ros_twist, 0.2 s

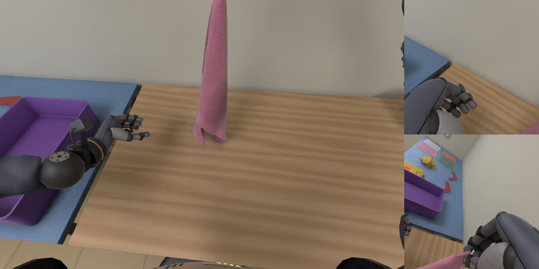R 531 -38 1356, 8 18 -98, 39 90 20, 0, tips 15 44 123, 19 57 125, 4 49 122, -13 51 122, -28 53 109. L 464 181 998, 45 -73 -52, -85 -52 0, 44, tips 15 -17 125, 21 -76 125, 4 -77 125, -13 -77 122, -27 -79 109. Base. Head 0 53. Camera 125 0 1409, 61 0 -80, 0 -100 0

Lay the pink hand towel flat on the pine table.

right_twist: {linear: {x: 0.000, y: 0.000, z: 0.000}, angular: {x: -0.01, y: 0.02, z: -0.40}}
right_gripper: {position: 0.000}
right_thumb: {thumb_x: 0.000, thumb_y: 0.000, thumb_z: 0.000}
right_index: {index_x: 0.000, index_y: 0.000, index_z: 0.000}
right_middle: {middle_x: 0.000, middle_y: 0.000, middle_z: 0.000}
right_ring: {ring_x: 0.000, ring_y: 0.000, ring_z: 0.000}
right_little: {little_x: 0.000, little_y: 0.000, little_z: 0.000}
left_twist: {linear: {x: -0.005, y: -0.075, z: -0.041}, angular: {x: 0.01, y: 0.00, z: 0.34}}
left_gripper: {position: 0.044}
left_thumb: {thumb_x: 0.000, thumb_y: 0.000, thumb_z: 0.000}
left_index: {index_x: 0.000, index_y: 0.000, index_z: 0.000}
left_middle: {middle_x: 0.000, middle_y: 0.000, middle_z: 0.000}
left_ring: {ring_x: 0.000, ring_y: 0.000, ring_z: 0.000}
left_little: {little_x: 0.000, little_y: 0.000, little_z: 0.000}
cmd_vel: {linear: {x: 0.000, y: 0.000}, angular: {z: 0.00}}
head: {pan: 0.00, tilt: 0.00}
